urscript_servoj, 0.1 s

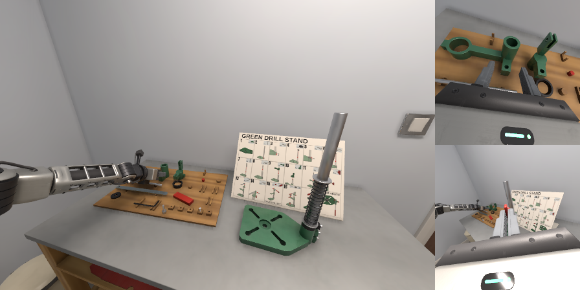R joints 109 99 -88 118 -22 39 -55, 411 -276 369, 60 80 -3, 80 -60 0, 5. L joints 93 73 -117 75 -128 13 51, 595 552 64, 83 16 -53, 19 -98 0, 54. Torso joints 354. Base. Head 22 20. Camera 126 35 448, 87 36 -34, 38 -92 0
servoj([1.8976, 1.7226, -1.5401, 2.0593, -0.3887, 0.6731, -0.9686]) # right
rq_move(244) # right
servoj([1.6212, 1.2710, -2.0383, 1.3093, -2.2341, 0.2321, 0.8842]) # left
rq_move(131) # left
set_torso([0.354])
set_base([0.000, 0.000, 0.0000])
set_head([0.3912, 0.3513])

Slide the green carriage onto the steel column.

rq_move(254) # right
servoj([1.6078, 1.2615, -2.0294, 1.2974, -2.2457, 0.2315, 0.8994]) # left
set_base([0.000, 0.000, 0.0004])
